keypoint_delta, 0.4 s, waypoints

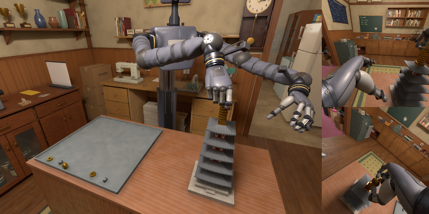R 208 228 479, 17 99 0, -13 2 -99, 17, tips 17 25 107, 17 68 107, 7 45 63, -10 43 56, -22 42 51. L 420 286 490, -67 71 -21, -1 28 96, 96, tips 15 12 123, 21 -106 124, 4 -106 125, -13 -107 122, -28 -104 102. Base. Camera 580, -1 42 91, 100 1 0

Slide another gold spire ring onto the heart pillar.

R500500500502500518498500482t498488504i498513504m500499510r500497508l501498505 L500500500 B500500500
